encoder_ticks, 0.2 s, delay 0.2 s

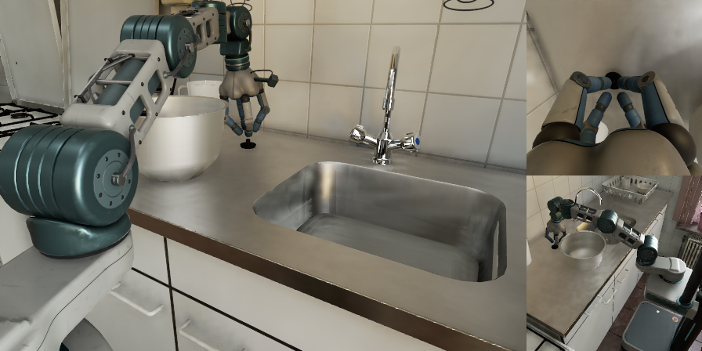R joints -18 1 51 37 19 79 -137, 768 181 198, 22 0 -98, -69 71 -15, 21, tips 0 -20 157, 20 0 158, 0 21 158, -20 0 158. Torso joints 539. Camera 1 -347 431, 79 49 -37, 53 -85 1
1840,2059,2634,2468,2267,2946,493,21,0,-20,157,20,0,158,0,21,158,-20,0,158,539

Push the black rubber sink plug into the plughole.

1882,2018,2617,2556,2166,2850,592,21,0,-20,157,20,0,158,0,21,158,-20,0,158,540
